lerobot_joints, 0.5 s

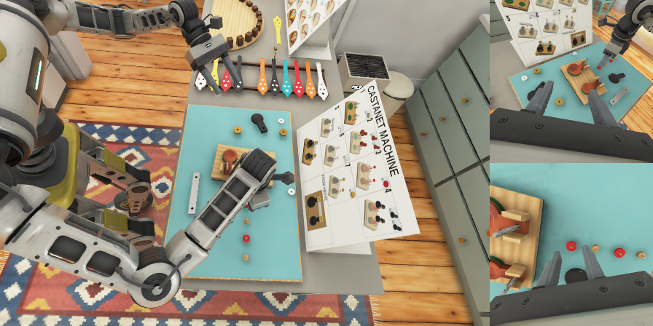R joints 50 32 -48 86 -125 102 31, 492 -210 62, 0 0 -100, 11 -99 0, 36. L joints 38 40 -31 114 -108 65 -14, 487 87 213, 41 -71 -57, -86 -50 0, 61. Torso joints 445. Base. Camera 367 -435 745, 18 44 -88, 97 -24 8
{"right_j1.pos": 49.8, "right_j2.pos": 32.4, "right_j3.pos": -48.2, "right_j4.pos": 85.9, "right_j5.pos": -124.8, "right_j6.pos": 102.2, "right_j7.pos": 30.7, "right_grip.pos": 33, "left_j1.pos": 37.6, "left_j2.pos": 39.7, "left_j3.pos": -31.1, "left_j4.pos": 113.5, "left_j5.pos": -108.0, "left_j6.pos": 65.2, "left_j7.pos": -14.4, "left_grip.pos": 55, "t1.pos": 445.4, "forward.pos": 0.0, "left.pos": 0.0, "turn_left.pos": 0.0}

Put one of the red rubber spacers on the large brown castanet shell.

{"right_j1.pos": 48.4, "right_j2.pos": 32.3, "right_j3.pos": -48.9, "right_j4.pos": 85.1, "right_j5.pos": -125.8, "right_j6.pos": 100.0, "right_j7.pos": 30.2, "right_grip.pos": 33, "left_j1.pos": 37.6, "left_j2.pos": 39.7, "left_j3.pos": -31.1, "left_j4.pos": 113.5, "left_j5.pos": -107.9, "left_j6.pos": 65.2, "left_j7.pos": -14.4, "left_grip.pos": 55, "t1.pos": 445.3, "forward.pos": 0.2, "left.pos": 0.0, "turn_left.pos": 0.0}
